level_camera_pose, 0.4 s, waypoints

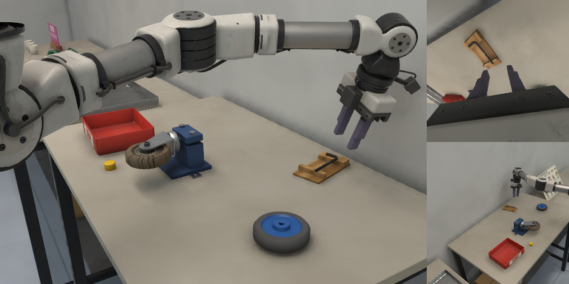R 261 356 853, -24 95 22, 33 29 -90, 40. Base. Camera 473, -1 39 92, 100 4 0
R565589463476595522533529410040 B500500500

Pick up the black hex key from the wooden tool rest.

R564604475464587534561550438040
